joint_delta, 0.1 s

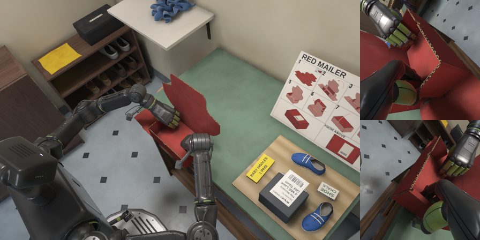R joints 78 37 -66 90 94 -77 -43, 518 -114 24, 16 -11 -98, 1 99 -11, 33, tips 15 23 124, 21 71 125, 4 71 125, -13 71 121, -27 73 109. L joints 68 33 -56 90 82 -70 -46, 558 80 19, 35 0 -94, -4 100 -2, 0, tips 22 -47 121, 19 -59 126, 4 -53 124, -12 -51 121, -27 -53 109. Torso joints 240. Base. Camera 222 -609 1025, 30 54 -79, 74 -66 -17

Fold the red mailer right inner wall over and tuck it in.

R505482500468514486494508t500497500i500503500m500504500r500504500l500504500 L496499493491498496493500t495493497i501513496m500502500r500500500l500500500 B500500500
